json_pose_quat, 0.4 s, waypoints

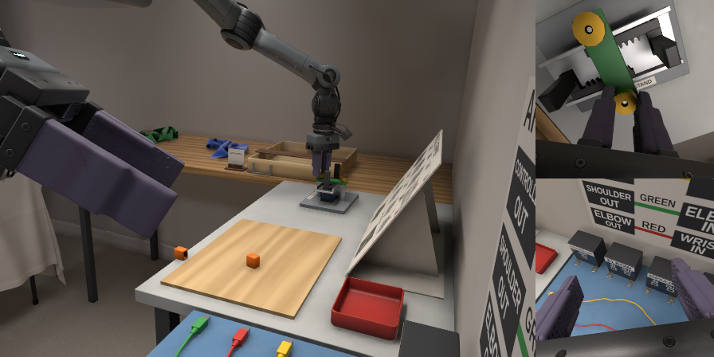R 374 -435 1178, 79 27 -55, 38 -92 9, 94. L 381 603 915, 0 -1 -100, -71 -71 1, 23. Base. Camera 506 -677 1263, -22 94 -28, 97 23 3
{"right": {"position": [0.374, -0.435, 1.178], "rotation": [0.053, -0.860, -0.189, -0.472], "gripper": 0.094}, "left": {"position": [0.381, 0.603, 0.915], "rotation": [0.003, 0.923, -0.384, 0.000], "gripper": 0.023}, "base": [0.000, 0.000, 0.000]}

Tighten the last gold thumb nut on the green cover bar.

{"left": {"position": [0.382, 0.604, 0.915], "rotation": [-0.001, 0.855, -0.519, 0.001], "gripper": 0.000}}
